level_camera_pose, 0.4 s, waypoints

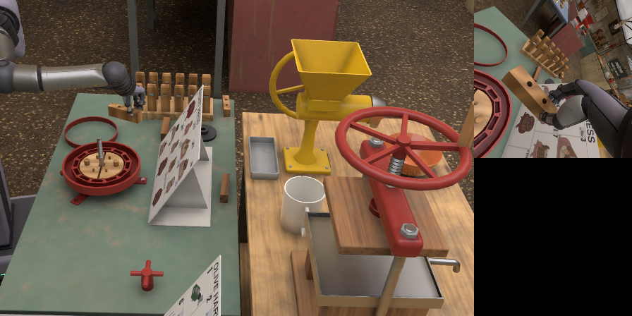R -260 961 1483, 6 100 -3, 37 1 93, 21, tips 13 23 104, 20 57 105, 6 56 105, -8 36 48. Base. Camera 1225, 4 60 80, 100 -6 0
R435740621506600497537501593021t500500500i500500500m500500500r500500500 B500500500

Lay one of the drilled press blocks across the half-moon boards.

R418746605505600501499500600006t501518495i499492497m499490496r500499501
